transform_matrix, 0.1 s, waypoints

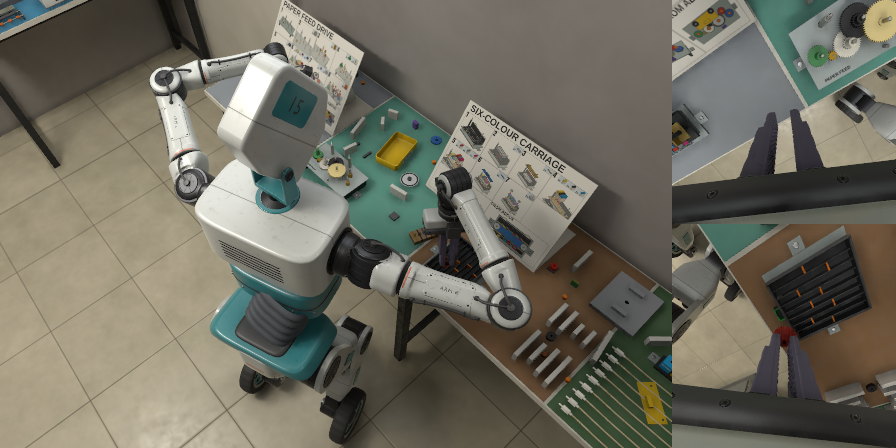R 238 -368 934, -16 -10 -98, 53 -85 0, 11. L 470 260 938, 0 0 -100, -69 -72 0, 19. Base. Camera -494 -524 2150, 47 31 -82, 48 -87 -6
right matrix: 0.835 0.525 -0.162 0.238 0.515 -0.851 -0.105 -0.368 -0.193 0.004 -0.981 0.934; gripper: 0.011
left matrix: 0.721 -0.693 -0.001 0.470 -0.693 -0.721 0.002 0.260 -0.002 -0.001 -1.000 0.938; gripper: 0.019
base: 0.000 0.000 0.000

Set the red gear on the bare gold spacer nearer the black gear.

right matrix: 0.830 0.533 -0.163 0.240 0.524 -0.846 -0.098 -0.364 -0.190 -0.004 -0.982 0.934; gripper: 0.000
left matrix: 0.728 -0.685 0.000 0.470 -0.685 -0.728 -0.005 0.260 0.003 0.004 -1.000 0.937
